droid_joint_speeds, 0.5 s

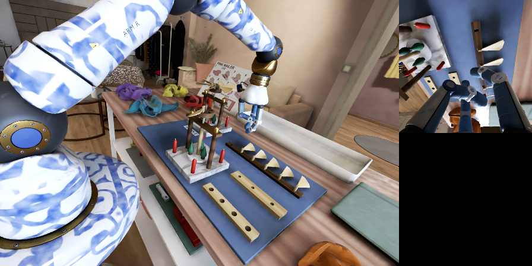R joints -14 44 -17 69 11 72 38, 614 41 152, -5 -2 -100, 76 -65 -3, 28, tips 0 28 103, 16 10 147, -16 9 147. Torso joints 526. Base. Camera 129 -324 408, 54 70 -47, 82 -55 14

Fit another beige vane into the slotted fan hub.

[0.12, 0.20, 0.19, -0.20, -0.08, -0.07, -0.65, 0.80, 0.000, 0.000, 0.000, 0.000, 0.000, 0.000, 0.000, 0.000, 0.000, 0.000, 0.000, 0.000, 0.000]
